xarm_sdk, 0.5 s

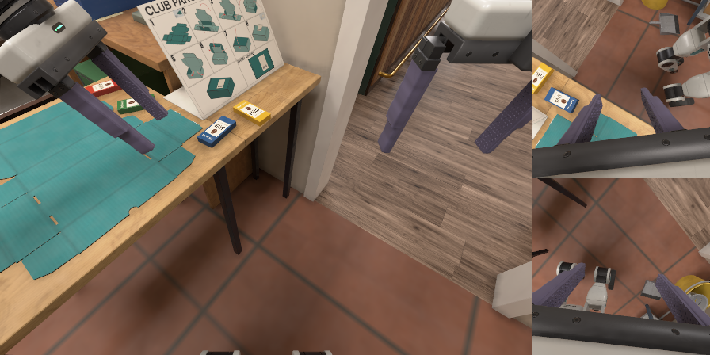R 390 -235 232, 0 0 -100, 0 -100 0, 128. L 449 186 207, 0 -47 -88, -100 0 0, 70. Base. Head 0 52. Camera 145 0 461, 62 0 -78, 0 -100 0
right.set_servo_cartesian([390.2, -235.0, 232.2, -179.8, 0.0, -0.1])
right.set_gripper_position(850)
left.set_servo_cartesian([449.3, 185.9, 206.8, -179.9, -28.3, -90.1])
left.set_gripper_position(468)
base.move(0.0, 0.0, 0.0)
head.move(0.0, 51.7)

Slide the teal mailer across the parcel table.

right.set_servo_cartesian([390.4, -234.3, 232.0, -179.7, -0.1, -0.1])
left.set_servo_cartesian([449.3, 185.9, 206.7, -180.0, -28.3, -90.1])
base.move(46.3, 7.4, 18.4)
